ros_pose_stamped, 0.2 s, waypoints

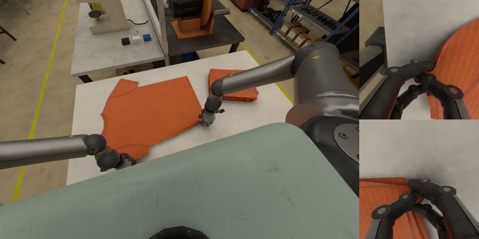R 388 -274 22, 1 0 -100, -100 0 -1, 0, tips 0 -8 143, 23 -9 140, 0 9 147, -23 -8 142. L 260 222 26, 1 -1 -100, 100 1 1, 0, tips 0 3 143, 23 12 140, 0 -13 148, -23 11 141. Base. Camera 115 -18 740, 42 -13 -90, -29 -96 0
right_pose: {position: {x: 0.3882, y: -0.2735, z: 0.0216}, orientation: {x: -0.709, y: 0.706, z: -0.004, w: 0.003}}
right_gripper: {position: 0.0000}
right_thumb: {thumb_x: 0.0000, thumb_y: -0.0076, thumb_z: 0.1434}
right_index: {index_x: 0.0230, index_y: -0.0089, index_z: 0.1401}
right_middle: {middle_x: 0.0000, middle_y: 0.0094, middle_z: 0.1474}
right_ring: {ring_x: -0.0230, ring_y: -0.0078, ring_z: 0.1417}
left_pose: {position: {x: 0.2601, y: 0.2218, z: 0.0260}, orientation: {x: 0.705, y: 0.709, z: 0.000, w: 0.004}}
left_gripper: {position: 0.0000}
left_thumb: {thumb_x: 0.0000, thumb_y: 0.0027, thumb_z: 0.1427}
left_index: {index_x: 0.0230, index_y: 0.0124, index_z: 0.1395}
left_middle: {middle_x: 0.0000, middle_y: -0.0134, middle_z: 0.1476}
left_ring: {ring_x: -0.0230, ring_y: 0.0110, ring_z: 0.1406}
base: {forward: 0.0000, left: 0.0000, turn_left: 0.000}

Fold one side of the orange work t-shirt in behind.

right_pose: {position: {x: 0.3889, y: -0.2745, z: 0.0279}, orientation: {x: -0.708, y: 0.706, z: -0.004, w: 0.003}}
right_thumb: {thumb_x: 0.0000, thumb_y: 0.0150, thumb_z: 0.1294}
right_index: {index_x: 0.0230, index_y: -0.0101, index_z: 0.1394}
right_middle: {middle_x: 0.0000, middle_y: -0.0103, middle_z: 0.1390}
right_ring: {ring_x: -0.0230, ring_y: -0.0121, ring_z: 0.1390}
left_pose: {position: {x: 0.2630, y: 0.2212, z: 0.0425}, orientation: {x: 0.706, y: 0.708, z: 0.000, w: 0.004}}
left_thumb: {thumb_x: 0.0000, thumb_y: -0.0189, thumb_z: 0.1281}
left_index: {index_x: 0.0230, index_y: 0.0124, index_z: 0.1394}
left_middle: {middle_x: 0.0000, middle_y: 0.0070, middle_z: 0.1396}
left_ring: {ring_x: -0.0230, ring_y: 0.0123, ring_z: 0.1399}
